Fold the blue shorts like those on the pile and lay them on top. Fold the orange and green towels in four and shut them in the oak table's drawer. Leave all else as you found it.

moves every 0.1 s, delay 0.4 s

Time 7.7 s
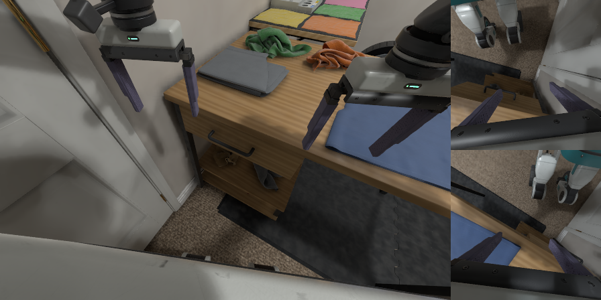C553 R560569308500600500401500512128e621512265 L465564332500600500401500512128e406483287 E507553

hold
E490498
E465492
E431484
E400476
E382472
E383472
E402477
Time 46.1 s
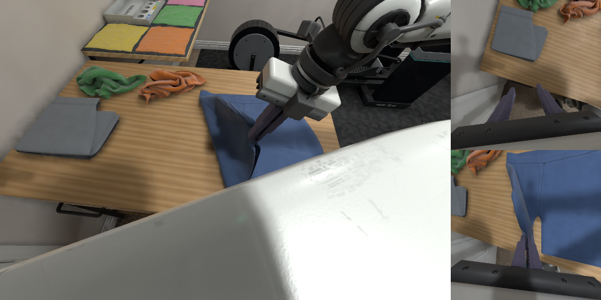C561 R516583311466594504594534490004e614515305 L378565288494598517594500533058e370513203 E480560

R492499501500498500500 L501500501 B500500485
R491499501500497500500 L500500502 B500500484
R491500500500497500500 L500500502 B500500484
R490500500500497500500 L501500501 B500500483
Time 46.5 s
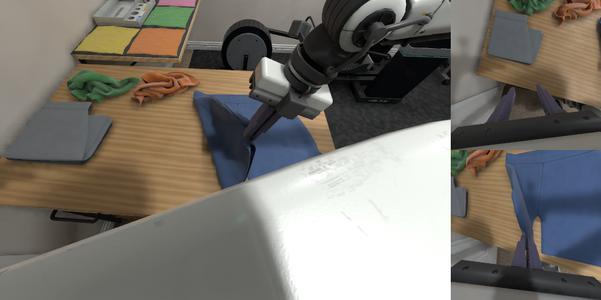C561 R513583311466594502594534493004e611513307 L378566288494598517594500533058e370512204 E480560

R489500500500497501500 L501500501 B500500483
R489500500500497501500 L501500501 B500500482
R490500500500496500500 L501500501 B500500481
R489499500500496500500 L501500501500501500500 B500500480
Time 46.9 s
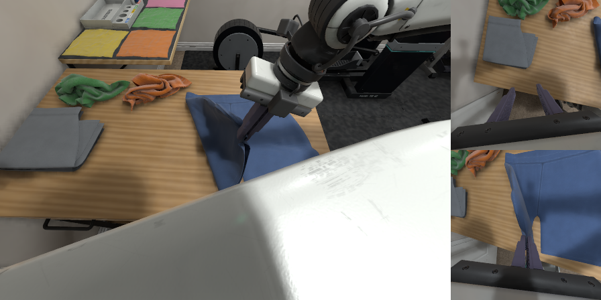C561 R509583311466594501594534497004e607511311 L378566289494598517595500532058e370512206 E480560

R488500500500497500500 L501500502 B500500480
R488500500501497500500 B500500480
R487499499501496500500 B500500479
R487499499500495500500 L500499501 B500500479
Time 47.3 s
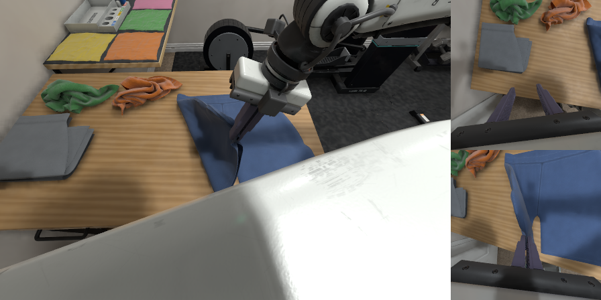C561 R505583311466594499594534502004e603510314 L379566289494598517595500532058e370512205 E480560

R487500499500496501500 B500500478
R487500499500496501500 L501500501 B500500478
R487500498500496500500e485495506 B500500477
R486500498500496500500e484493505 L501500501 B500500477
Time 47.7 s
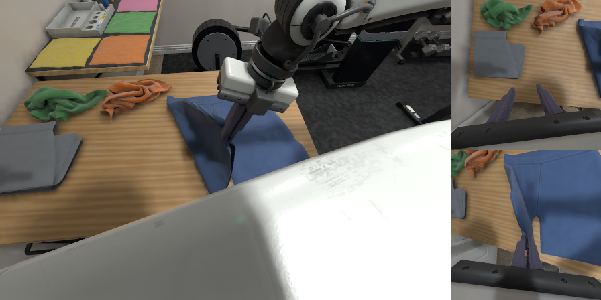C561 R499582311466594498594534508004e596508317 L379566290494598516595500531058e370511207 E480560

R486500498500496500500e484495505 B500500477
R486500498500495500500e485499506 B500500477
R486500497500495500500 L500500501 B500500476
R486499497500495501500 L500500501500501500500 B500500475
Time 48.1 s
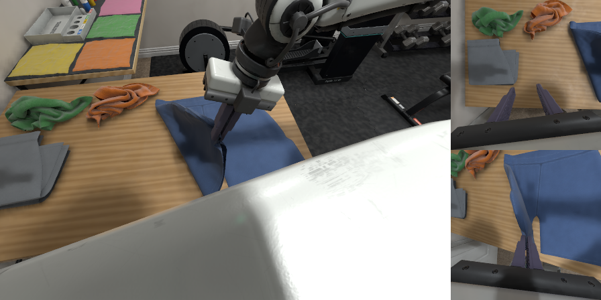C561 R493583310466594495593534514004e590507320 L379565290494598516595500531058e370511207 E480560

R485499497500495501500 B500500475
R485500496500496500500 B500500476
R485500495500496500500 B500500476
R485500495500495500500 L500500500 B500500475
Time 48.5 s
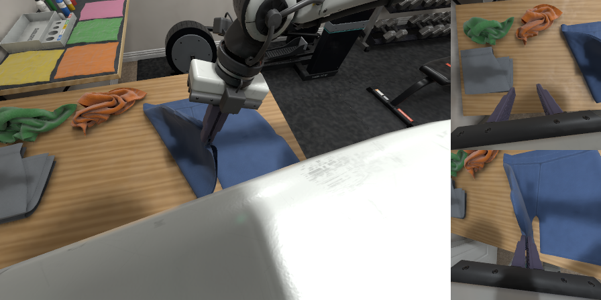C561 R488583309467594493592534520004e583506322 L380565291494598516595500531058e370511206 E480560

R485500496500495500500 L501500501 B500500474
R486500496500495501500 B500500475
R485500495500495501500 B500500475
R485499494500495500500 B500500475
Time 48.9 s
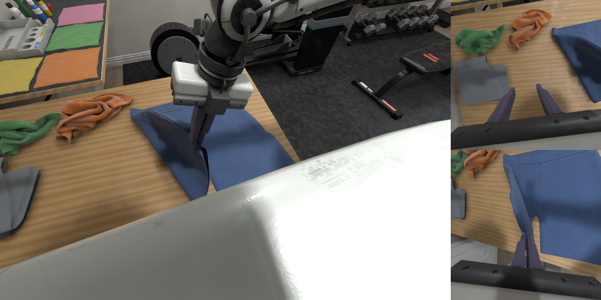C561 R480582307467594490590534527004e576506324 L380565291495599516595500531058e370511208 E480560

R485499494500495500500 B500500474
R485500494500495500500 B500500475
R486500493500495500500 B500500475
R485500493500495501500 B500500475
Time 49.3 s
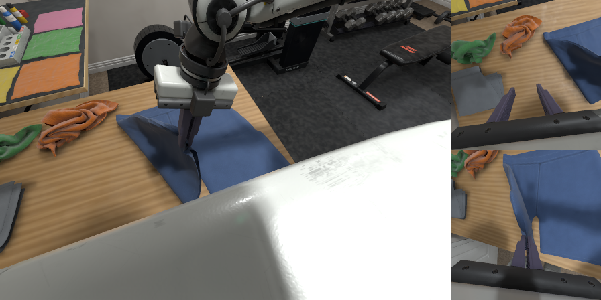C561 R474583305468594488588534533004e569507326 L380565291495598516595500531058e370510207 E480560

R485500493500495501500 B500500475
R486499493500495500500 B500500475
R487499493500495500500 B500500475
R487500493500495500500 B500500475
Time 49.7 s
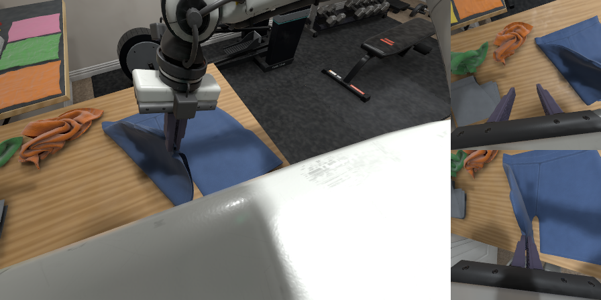C561 R468582303469594485585534540004e561507327 L380565291495599516595500531058e370510207 E480560

R486500492500495500500 B500500476
R486500491500495501500e484498498 B500500476
R487500492500496501500 L499500499 B500500476
R488500492500496500500 B500500476
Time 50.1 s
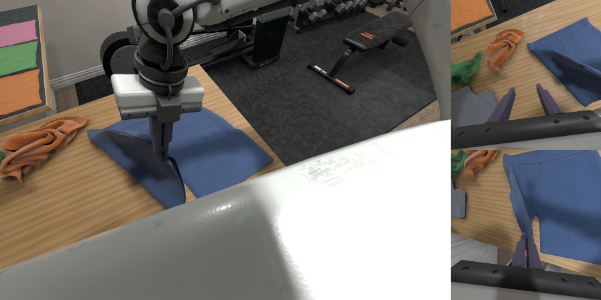C561 R462582300470594483582534546004e554508327 L380565291495599516595500531058e370510207 E480560

R488500492500495500500 B500500477
R487499491500495500500 L500500499 B500500477
R488499491500495500500 B500500477
R489500491500496501500 B500500478
